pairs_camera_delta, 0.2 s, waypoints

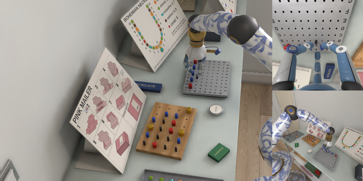R 267 -88 1737, 10 72 68, -69 55 -48, 26, tips 0 -21 146, 18 11 146, -18 10 147. Camera 2017, -10 -73 -67

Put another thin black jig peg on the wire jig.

position x=-21 y=+12 z=-31 rotation rx=-0.3 ry=-0.5 rz=-0.8 grip=+1 thumb thumb_x=+0 thumb_y=+0 thumb_z=+0 index index_x=+0 index_y=+0 index_z=+0 middle middle_x=+0 middle_y=+0 middle_z=+0
